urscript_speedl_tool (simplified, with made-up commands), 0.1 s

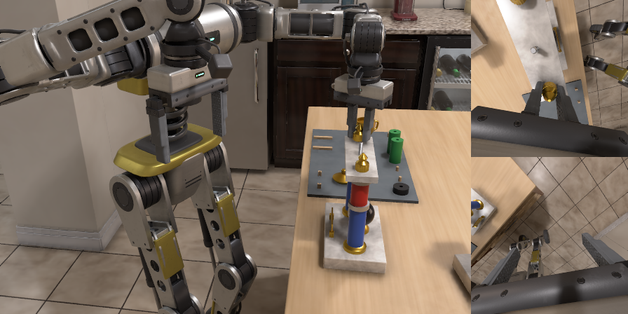R -74 302 676, 0 100 0, -65 0 -76, 110. L 257 432 979, 0 100 0, -77 0 64, 24. Camera 668, -1 44 90, 100 3 0

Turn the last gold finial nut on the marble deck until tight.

right: speedl(in_tool([0.000, 0.000, 0.000, 0.00, 0.00, 0.00]), a=5)
right: rq_move(0)
left: speedl(in_tool([0.000, 0.000, 0.000, 0.01, 0.00, 1.95]), a=5)
left: rq_move(219)
